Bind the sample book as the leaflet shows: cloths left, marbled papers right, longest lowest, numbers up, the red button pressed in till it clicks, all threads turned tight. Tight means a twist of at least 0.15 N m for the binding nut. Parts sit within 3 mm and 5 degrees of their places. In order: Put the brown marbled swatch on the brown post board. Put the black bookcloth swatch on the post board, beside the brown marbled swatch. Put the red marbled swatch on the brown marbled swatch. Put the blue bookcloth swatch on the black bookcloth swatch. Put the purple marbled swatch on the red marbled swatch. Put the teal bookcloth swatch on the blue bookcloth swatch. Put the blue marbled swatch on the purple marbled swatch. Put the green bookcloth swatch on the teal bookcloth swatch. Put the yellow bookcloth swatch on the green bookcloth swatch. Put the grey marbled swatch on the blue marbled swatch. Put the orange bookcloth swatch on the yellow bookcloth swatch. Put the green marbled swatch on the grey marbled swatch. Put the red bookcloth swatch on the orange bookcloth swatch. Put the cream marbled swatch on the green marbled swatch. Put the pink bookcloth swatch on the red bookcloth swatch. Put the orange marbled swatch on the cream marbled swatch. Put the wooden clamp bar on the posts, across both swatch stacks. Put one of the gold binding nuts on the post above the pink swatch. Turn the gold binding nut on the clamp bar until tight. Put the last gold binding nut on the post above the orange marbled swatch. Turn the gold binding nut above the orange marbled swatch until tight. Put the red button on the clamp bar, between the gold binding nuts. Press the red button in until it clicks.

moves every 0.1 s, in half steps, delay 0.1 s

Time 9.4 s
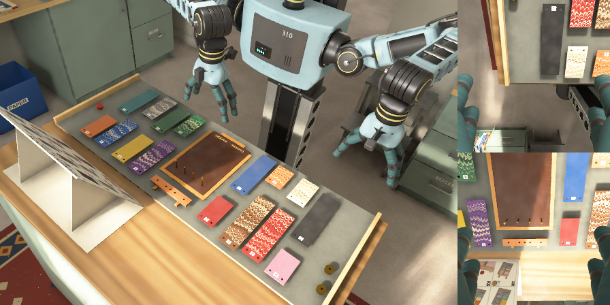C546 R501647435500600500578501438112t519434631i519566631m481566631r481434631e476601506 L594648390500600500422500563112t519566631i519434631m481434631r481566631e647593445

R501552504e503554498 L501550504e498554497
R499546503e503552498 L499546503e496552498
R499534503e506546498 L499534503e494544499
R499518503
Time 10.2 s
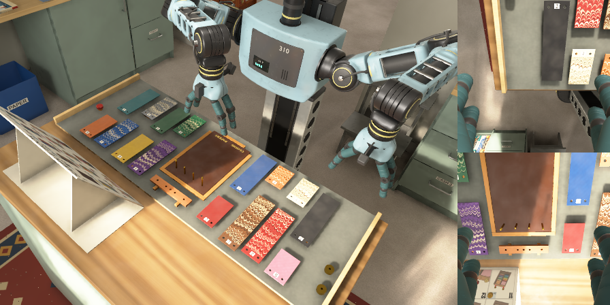C546 R501657435500600500578500438112t519434631i519566631m481566631r481434631e477614506 L594658390500600500422500563112t519566631i519434631m481434631r481566631e647605446

hold
L497498502499500503500
L492496503501498509500
L491496501501494516500e516524495
L507498496503488519500e528540496
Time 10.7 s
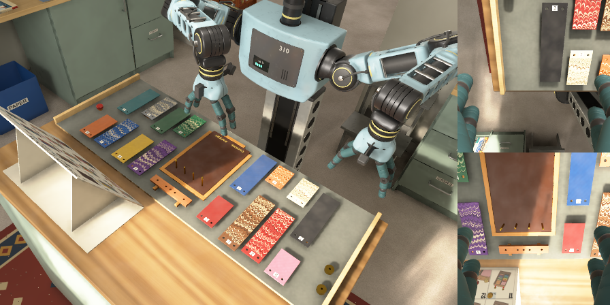C546 R501657435500600500578500438112t519434631i519566631m481566631r481434631e477614506 L593658390497600500422498562112t519566631i519434631m481434631r481566631e647606446

L527506490504482521500e541556497
L540516488506478524500e547570498
L539528486510476527500e548586493
L526540488513478527500e540600484
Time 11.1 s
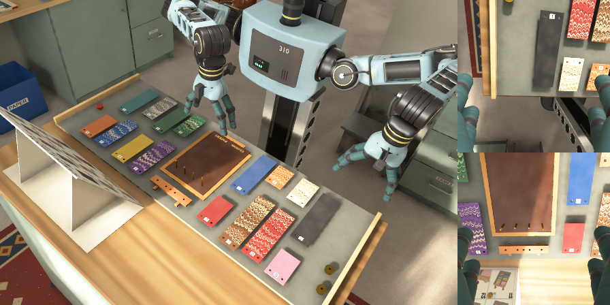C546 R502657435500600500578500438112t519434631i519566631m481566631r481434631e477614506 L597660388484599502417485554112t519566631i519434631m481434631r481566631e653614445

L503550491518482527500e524608470
L475556490519490526500e505614456
R498500504 L443554494520498523500e485614441
L411544496518506517500
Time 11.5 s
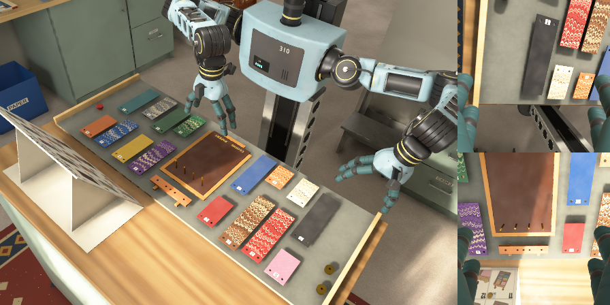C546 R502657435500600500578500438112t519434631i519566631m481566631r481434631e476614506 L597668386467594510416466543112t519566631i519434631m481434631r481566631e658631442

Re502500499 L395534500514514507500e437584422
L391524502507518496500e424560421
Re503500498 L395510504499522484500e414526427
Re503500498 L402494507491522475500e411502434
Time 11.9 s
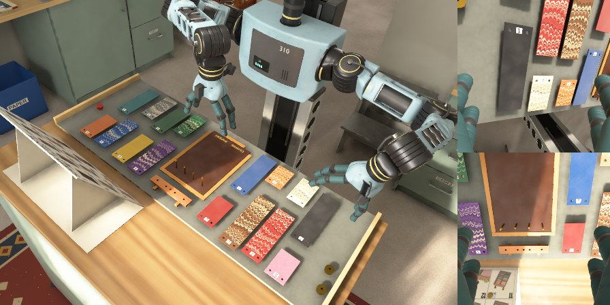C546 R501657435500600500578500438112t519434631i519566631m481566631r481434631e476614506 L580674385465592520421460546112t519566631i519434631m481434631r481566631e650646430

Re505500497 L411480506486520471500e412480443
L423468503480518470500e414466453
L438460500476514470500e424454464
L451456499474510472500e436450475
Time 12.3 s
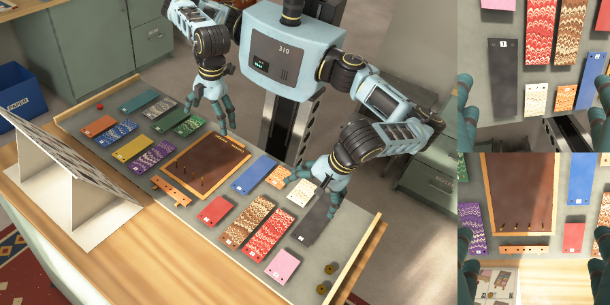C546 R501657435500600500578501438112t519434631i519566631m481566631r481434631e477614506 L566671386483597516422477558112t519566631i519434631m481434631r481566631e635645420

L463458498475506476500e446450483
L475462498480504480500e457460490
L484472498484502487500e470468494
L491482501490500492500e483486497
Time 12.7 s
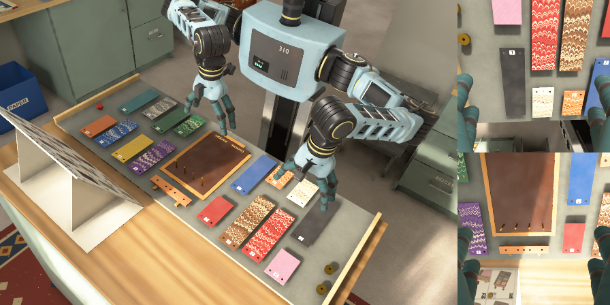C546 R501657435500600500578501438112t519434631i519566631m481566631r481434631e477614506 L560665385498600503422496562112t519566631i519434631m481434631r481566631e626637417

Le492492498
hold
hold
hold
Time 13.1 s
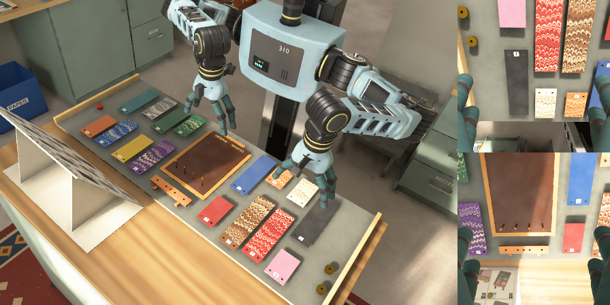C546 R501657435500600500578501438112t519434631i519566631m481566631r481434631e477613506 L559664384500600500422500562112t519566631i519434631m481434631r481566631e624635417

hold
hold
L501498504
L500498507
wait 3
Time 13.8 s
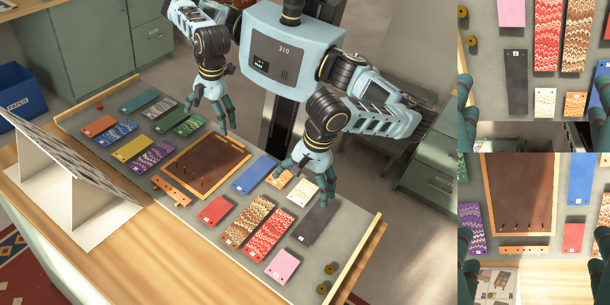C546 R501657435500600500578500438112t519434631i519566631m481566631r481434631e477613506 L559663385500600500422500562112t519566631i519434631m481434631r481566631e624635417

R484508508500520500500t500506500i500494500m500494500r500506500 L486514500t500494500i500506500m500506500r500494500
R467520512500542500500t500512500i500488500m500488500r500512500 L467532498t500488500i500512500m500512500r500488500
R438538519500574500500t500511500i500489500m500489500r500511500 L441560493t500488500i500512500m500512500r500488500
R416550522499596498500t500511500i500489500m500489500r500511500 L421578492t500489500i500511500m500511500r500489500
R401560527500612500500t500511500i500489500m500489500r500511500e447514540 L410592490t500489500i500511500m500511500r500489500
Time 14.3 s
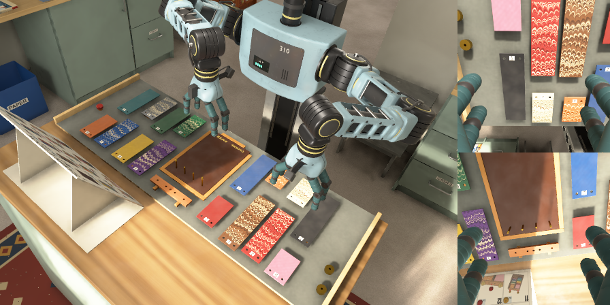C546 R497660436500600501564501424095t519445631i519556632m481556632r481444632e473614508 L555668384500600500422500562095t519555631i519444631m481444631r481556631e621636416

R397562529500618500500t500511500i500489500m500489500r500511500e451512542 L407598489t500489500i500511500m500511500r500489500
R398564531500620500500t500509500i500490500m500490500r500510500e457512540 L409596488498500501500t500495500i500505500m500505500r500495500
R398564531500620500500t500502500i500496500m500496500r500504500e460516538 L414592489t500497500i500506500m500506500r500494500
R395564530500620500500t500502500i500498500m500498500r500502500e463518534 L422582491t500497500
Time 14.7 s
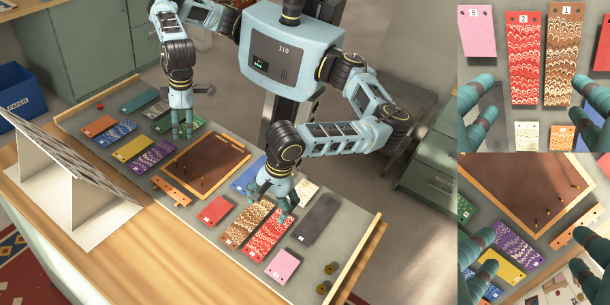C546 R480670440500600500504500400070t519458631i519544632m481544632r481456632e465616515 L540684382501600501422500562072t519543631i519455631m481455631r481545631e609640413

R394564529500620500500t500502500i500497500m500497500r500502500e468518531 L432574492i500504500m500504500r500496500
R395564530500620500500t500506499i500492499m500492499r500508499 L443562494t500497500i500503500m500503500r500497500
R397562529500620500500t500501500i500498500m500498500r500502500 L455550496t500494499i500509499m500509499r500491499
R403558528501618502500t500499500 L467534498t500498500i500503500m500503500r500497500
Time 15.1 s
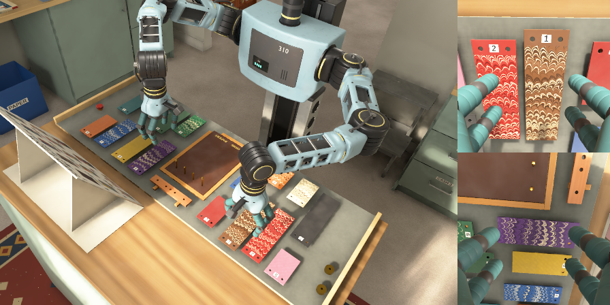C546 R463681445501600500438501421062t519461631i519540631m481540631r481460631e459619522 L528697380501600501422500562065t519540631i519459631m481459631r481541631e597644413

R411554525501618502500i500502500m500502500r500498500e484522513 L478524500t500501500i500499500m500499500r500501500
R423548524501618502500e490514507 L488512500t500503500
R432538521498620501500e488518508
R443528518499620503500e489522505
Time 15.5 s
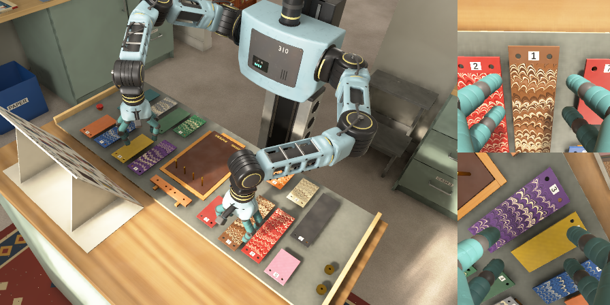C546 R447691449501600500402501479063t519460631i519540631m481540631r481460631e455623525 L523702380500600500422500562061t519539631i519461631m481461631r481539631e592646414

R454524514499616503500e491524501
R466518510501600502500e498514497 L501498502
R477512508500578500500e498512497
R489506505500548500500e498512497
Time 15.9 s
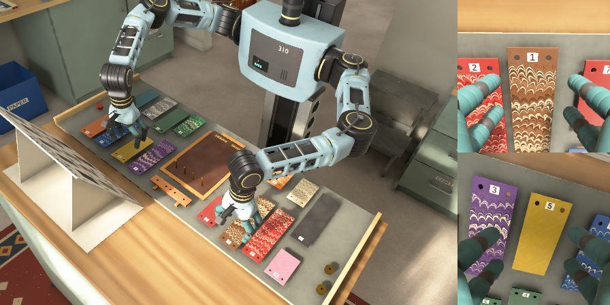C546 R439696451500600500410500544063t519460631i519540631m481540631r481460631e454626526 L523702380500600500422500562063t519540631i519461631m481461631r481539631e592647414

Re499508498
hold
hold
R501498502
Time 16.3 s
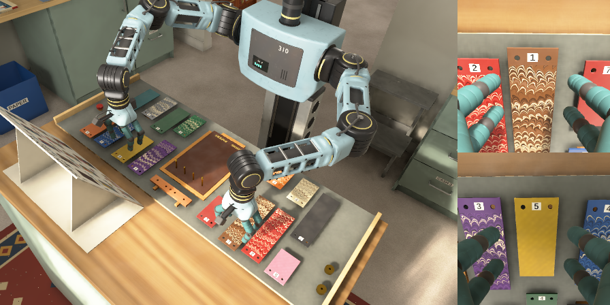C546 R437697452500600500422500562063t519460631i519540631m481540631r481460631e453627526 L523702380500600500422500562063t519540631i519461631m481461631r481539631e592646414

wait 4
R502498503
R503498505 L503498501
hold
hold
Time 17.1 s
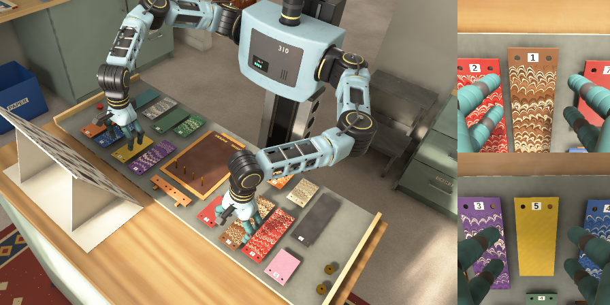C546 R437696452500600500421500562063t519460631i519540631m481540631r481460631e453627526 L523702380500600500422500562063t519540631i519461631m481461631r481540631e592646414

R502498503
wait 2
L501512502
L501524502
L501538502
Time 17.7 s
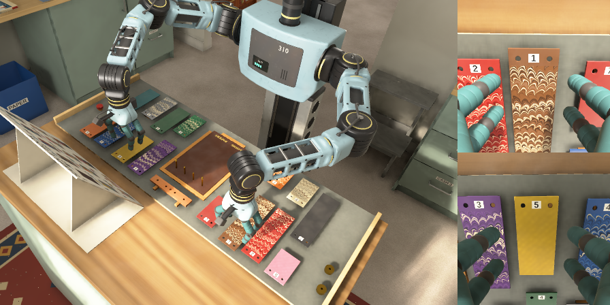C546 R437696452500600500421500562063t519460631i519540631m481540631r481460631e453626526 L523703379500600500422500562063t519540631i519461631m481461631r481540631e592647414

L501544502
L502540503
R501498502 L502530503
hold
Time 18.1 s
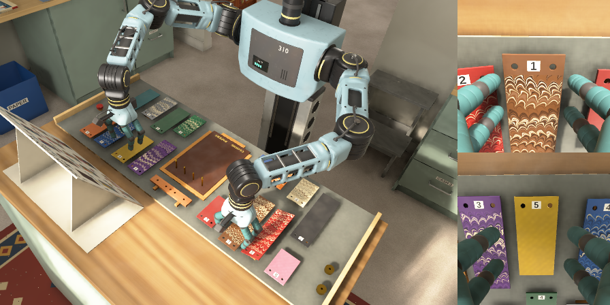C546 R437696452500600500421500562063t519460631i519540631m481540631r481460631e453626526 L523710379500600500422500562063t519540631i519461631m481461631r481540631e591649414

L504510502
L503508501
Li500499500
hold
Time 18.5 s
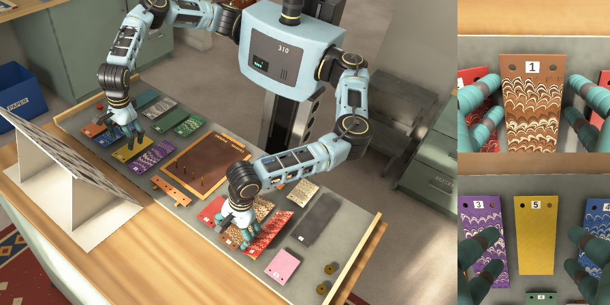C546 R437696452500600500422500562063t519460631i519540631m481540631r481460631e453626526 L523711380500600500422500562063t519540631i519461631m481461631r481540631e591650414

Lm500498500
L503502501i500498500
L503500501
Lt500495500i500505500m500505500r500495500
L502500499
Lt500495500
Lt500496500i500505500m500505500r500495500
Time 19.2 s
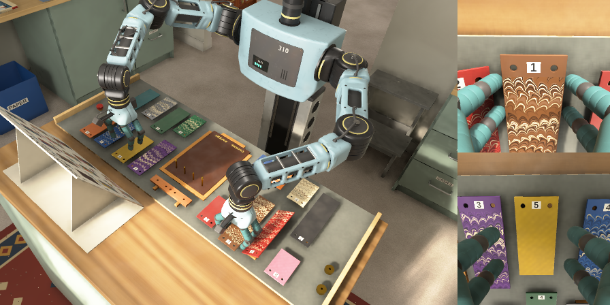C546 R437696452500600500421500562063t519460631i519540631m481540631r481460631e453626526 L523711379500600500422500562057t519536631i519463631m481463631r481538631e591650414

Lt500498500i500503500m500503500r500498500
Lt500495499i500508499m500508499r500493499
L503488501t500492499i500513498m500513498r500488498
L503468501t500491499i500515498m500514498r500487498
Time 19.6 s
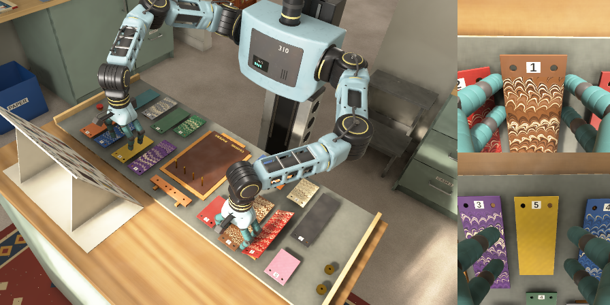C546 R437696452500600500421500562063t519460631i519540631m481540631r481460631e453626526 L523711379500600500422500562054t519535631i519464631m481464631r481535631e591650414

L497440509
L487416528i500513498
L471418555
L455444585
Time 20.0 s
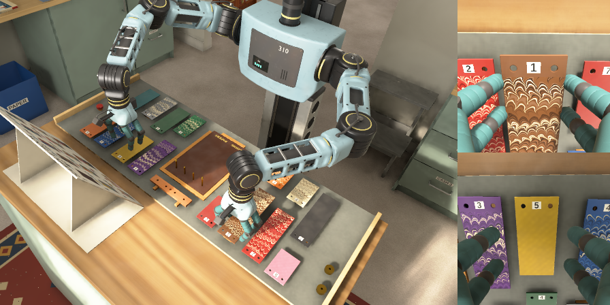C546 R437696452500600500421500562063t519460631i519540631m481540631r481460631e453626526 L522702381500600500422500562053t519534631i519465631m481465631r481535631e592647414

L442472605
L435492617
L435496619
L434498622
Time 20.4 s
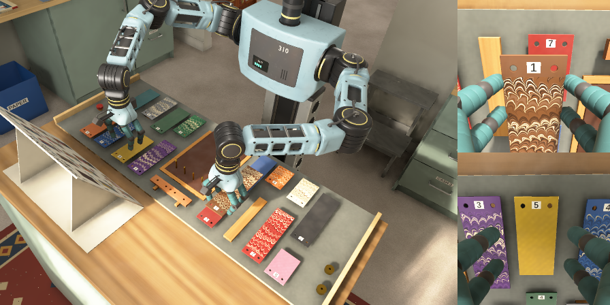C546 R437696452500600500421500562063t519460631i519540631m481540631r481460631e453626526 L512697398500600499422501562053t519534631i519465631m481465631r481535631e588644415

L436498621
L434500622
L436500618
L439500614
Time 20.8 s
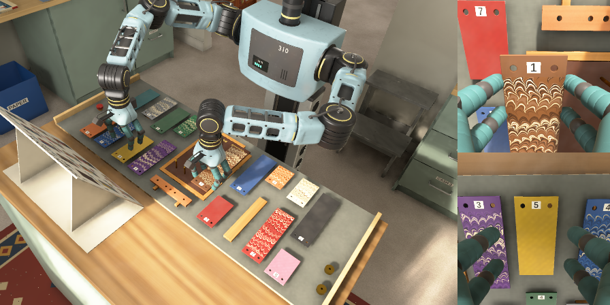C546 R437696452500600500421500562063t519460631i519540631m481540631r481460631e453626526 L501697418500600499422501562053t519534631i519465631m481465631r481535631e579644417

L444500604
L452502591
L460506577
L468510561
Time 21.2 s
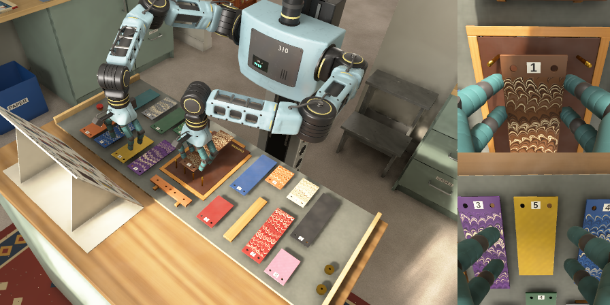C546 R437696452500600500421500562063t519460631i519540631m481540631r481460631e453626526 L492697435501600500422501562053t519534631i519465631m481465631r481535631e568644423

L477514546
L486514533
L492510520
hold
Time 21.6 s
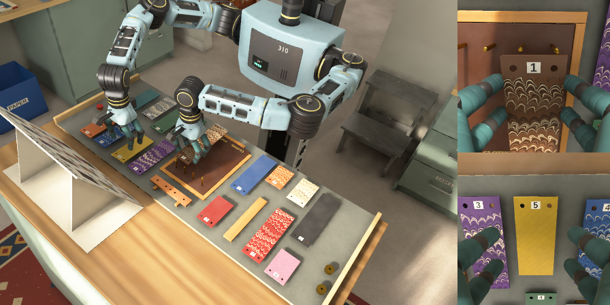C546 R437696452500600500421500562063t519460631i519540631m481540631r481460631e453626526 L488699443500600500422500562053t519534631i519465631m481465631r481535631e563645427

hold
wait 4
L504498499
hold
hold
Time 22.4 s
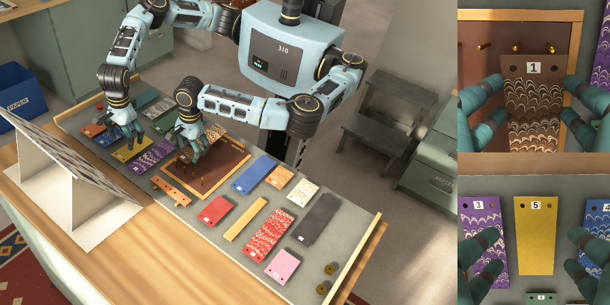C546 R437696452500600500421500562063t519460631i519540631m481540631r481460631e453626526 L487700444500600500422500562053t519534631i519465631m481465631r481535631e562646427

hold
L497500492
L491500487
L490502485
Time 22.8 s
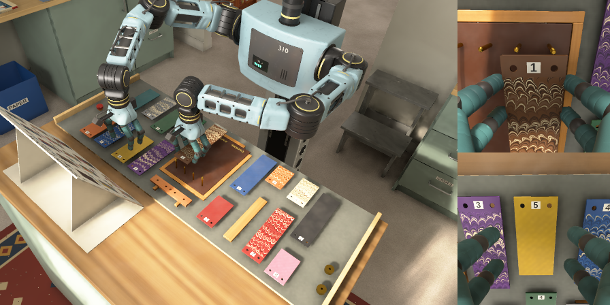C546 R437696452500600500421500562063t519460631i519540631m481540631r481460631e453626526 L487700443500600500422500562053t519534631i519465631m481465631r481535631e562646427

L492504488500502500500
L498506494
L501508497
L503510501
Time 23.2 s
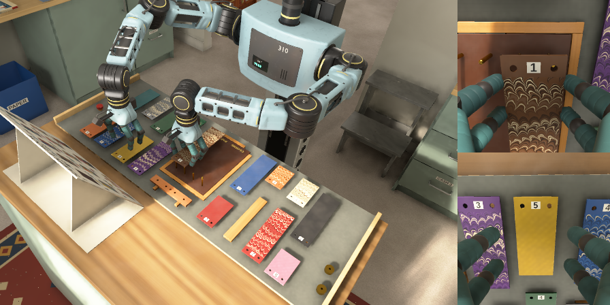C546 R437696452500600500421500562063t519460631i519540631m481540631r481460631e453626526 L485701441501600500422500563053t519534631i519465631m481465631r481535631e561646428

L503512501
L503510501
hold
hold
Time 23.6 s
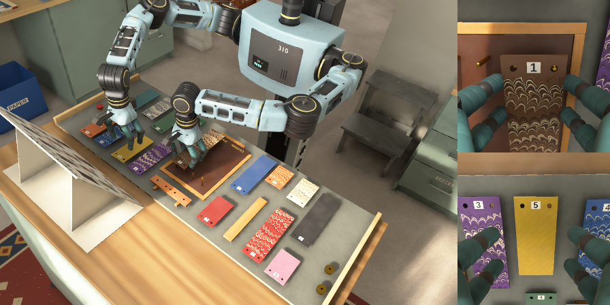C546 R437696452500600500421500562063t519460631i519540631m481540631r481460631e453626526 L485703441500600500422500563053t519534631i519465631m481465631r481535631e561647428

hold
L504500502
L502504503
L502508503
L503514501
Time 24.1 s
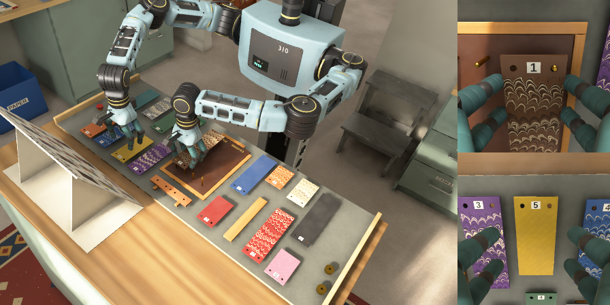C546 R437696452500600500421500562063t519460631i519540631m481540631r481460631e453626526 L485703441500600500422500563053t519534631i519465631m481465631r481535631e561647428

L503522501
L503528501
L503526501
L503522501t500494499i500510499m500510499r500491499
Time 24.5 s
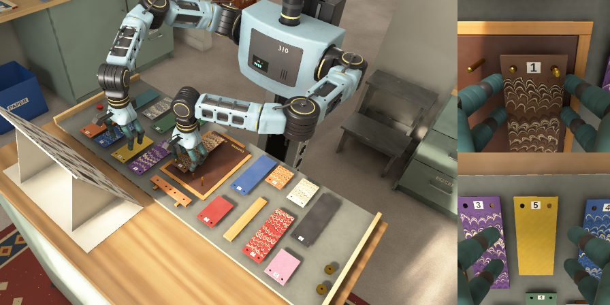C546 R437696452500600500421500562063t519460631i519540631m481540631r481460631e453626526 L485707441500600500422500563053t519534631i519465631m481465631r481535631e561649428

Lt500498500i500503500m500503500r500497500
L503504501t500501500i500499500m500499500r500501500
L503498501t500503500i500497500m500497500r500503500
L503492501t500501500i500499500m500499500r500501500
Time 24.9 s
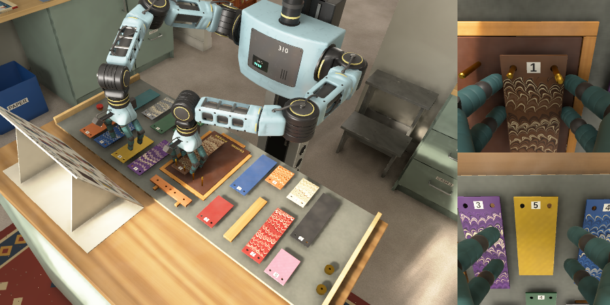C546 R437696452500600500421500562063t519460631i519540631m481540631r481460631e453626526 L485709441500600500422500563056t519536631i519464631m481464631r481536631e561650428

L503472501t500502500i500498500m500498500r500502500
L506450498t500503500i500497500m500497500r500503500
L526430485
L551426469
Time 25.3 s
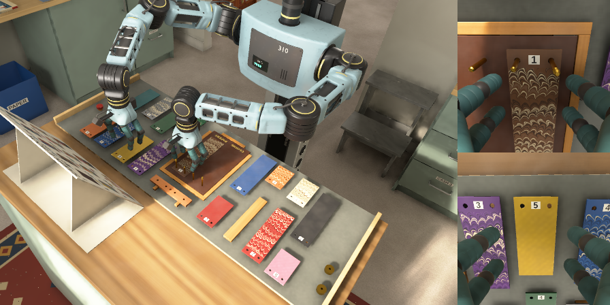C546 R437696452500600500421500562063t519460631i519540631m481540631r481460631e453626526 L486704441500600500422500563061t519539631i519461631m481462631r481539631e561649428

L582444451e576468452
L606470435e596480446
L619490427e614496447
L624498423e619500455
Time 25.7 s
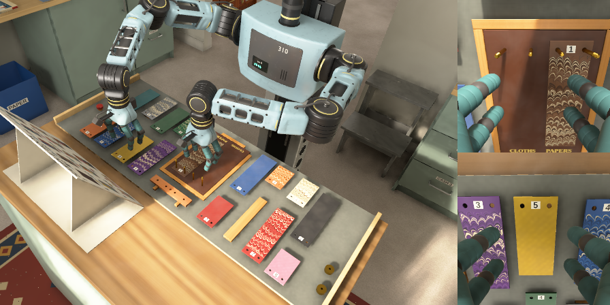C546 R437696452500600500421500562063t519460631i519540631m481540631r481460631e453627526 L498696433499600499422500563063t519540631i519460631m481461631r481540631e572643421

L624500423e618502465
L624502423
L624502423
L624502423501498497500
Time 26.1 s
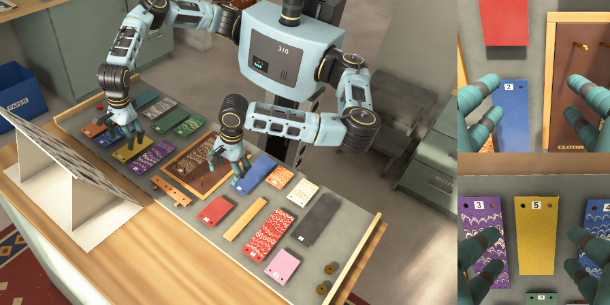C546 R437696452500600500421500562063t519460631i519540631m481540631r481460631e453627526 L518696419499600500422499563063t519540631i519460631m481460631r481540631e593643414

L625502425
L625502425
L625502425
L623502424
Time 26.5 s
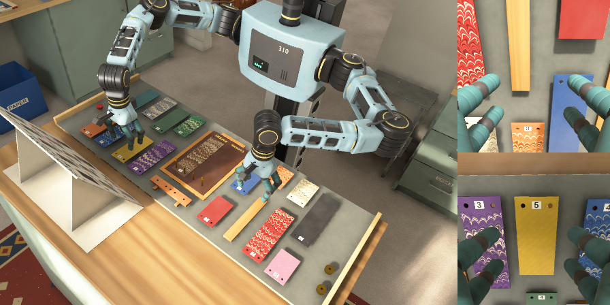C546 R437696452500600500421500562063t519460631i519540631m481540631r481460631e453627526 L539696406499600500422500562063t519540631i519460631m481460631r481540631e613644413

L619502427
L614504430
L603510438
L589518446
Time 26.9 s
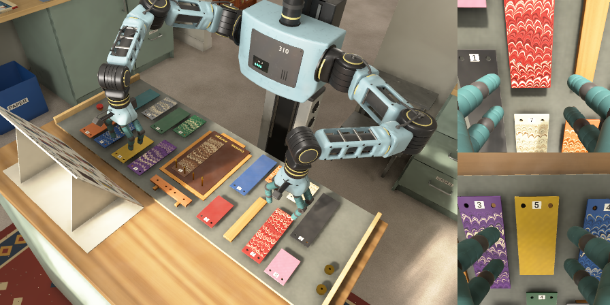C546 R437696452500600500421500562063t519460631i519540631m481540631r481460631e453627526 L558697393500600500422499562063t519540631i519460631m481460631r481540631e629645417

L571524458
L555526467
L540522476
L526518485
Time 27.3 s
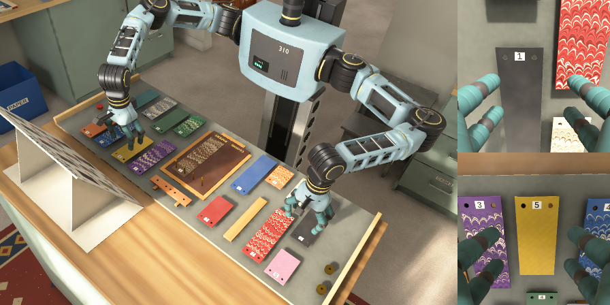C546 R437696452500600500421500562063t519460631i519540631m481540631r481460631e453627526 L570701386500600500422500562063t519540631i519460631m481460631r481540631e637647421

L514508493
hold
hold
hold
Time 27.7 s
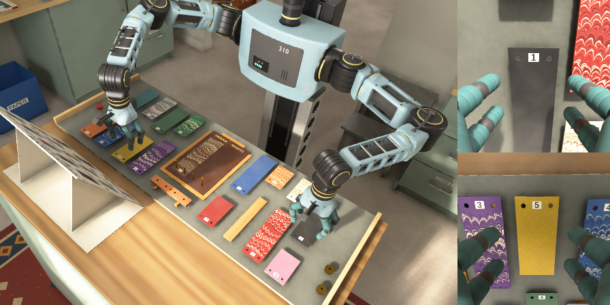C546 R437696452500600500421500562063t519460631i519540631m481540631r481460631e453627526 L572703384500600500422500562063t519540631i519460631m481460631r481540631e639647422

hold
hold
hold
L498498504
L496498505
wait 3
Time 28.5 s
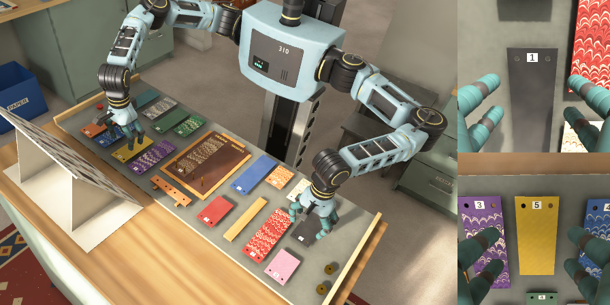C546 R437696452500600500421500562063t519460631i519540631m481540631r481460631e453627526 L572702384500600500422500562063t519540631i519460631m481460631r481540631e639647422

L503510501
L503522498
L503536498
L502540499
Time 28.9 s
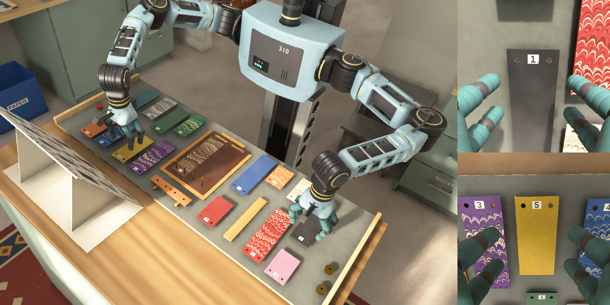C546 R437696452500600500421500562063t519460631i519540631m481540631r481460631e453627526 L572705384501600500422500562063t519540631i519460631m481460631r481540631e639647422

L501536502
L501528504t500495500i500505500m500505500r500495500
L501516504
L499506503t500495500i500505500m500505500r500495500
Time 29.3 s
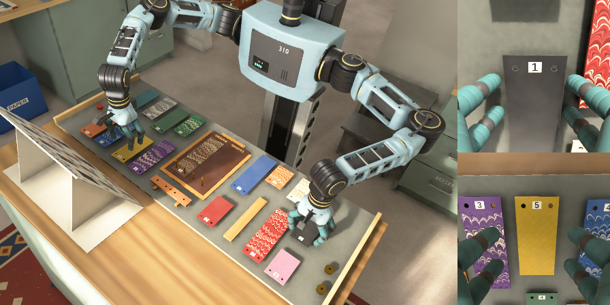C546 R437696452500600500421500562063t519460631i519540631m481540631r481460631e453627526 L572711384501600500422500562059t519537631i519462631m481462631r481538631e638649422

Lt500499500i500501500m500501500r500499500
Lt500496500i500507500m500507500r500494500
Lt500493499i500512498m500512498r500489498
L501496502t500491499i500514498m500514498r500486498
L499478503e498488497
L498454504
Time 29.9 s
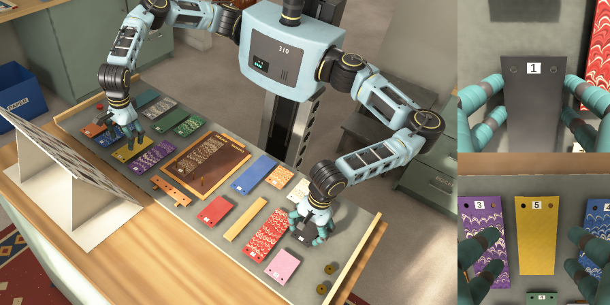C546 R437696452500600500421500562063t519460631i519540631m481540631r481460631e453627526 L572711384500600500422500562053t519534631i519465631m481465631r481535631e638649422

L483426514
L465414527
L434430546
L409460562
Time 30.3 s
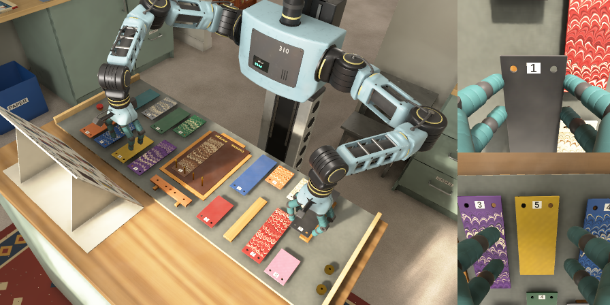C546 R437696452500600500421500562063t519460631i519540631m481540631r481460631e453627526 L569700386500600500422500562053t519534631i519465631m481465631r481535631e638646421

L394484575
L387496579
L388498581
L388498581e407496475
